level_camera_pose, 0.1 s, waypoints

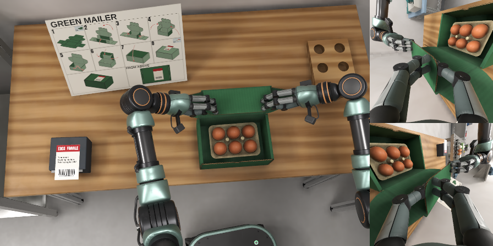R 239 1078 379, -87 49 -4, -49 -87 3, 1, tips 0 -10 146, 12 8 147, -12 7 147. L 76 1078 366, 87 49 7, -48 87 -9, 1, tips 0 10 146, 12 -9 147, -12 -8 145. Base. Camera 1322, 0 96 29, 100 0 0
R560769345413549496451413503001t500500500i500500500m500500500 L519770342587549507452587491001t500500500i500500500m500500500 B500500500

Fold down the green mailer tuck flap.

R560774346414550494454417468000t500517491i500487494m500488495 L519774342586550506450583526001t500483491i500516493m500509497
